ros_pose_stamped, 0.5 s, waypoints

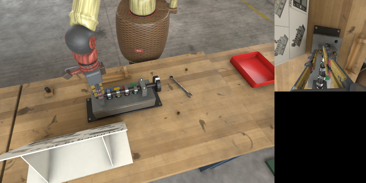R 672 -108 148, 0 0 -100, -84 -54 0, 19. Base. Camera 1027 107 705, -57 -8 -82, -14 99 -1
pose: {position: {x: 0.6722, y: -0.1084, z: 0.1477}, orientation: {x: 0.879, y: -0.478, z: 0.002, w: 0.000}}
gripper: {position: 0.0191}
base: {forward: 0.0000, left: 0.0000, turn_left: 0.000}

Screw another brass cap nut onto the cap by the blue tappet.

pose: {position: {x: 0.6724, y: -0.1090, z: 0.1483}, orientation: {x: 0.878, y: -0.479, z: 0.002, w: 0.000}}
gripper: {position: 0.0001}
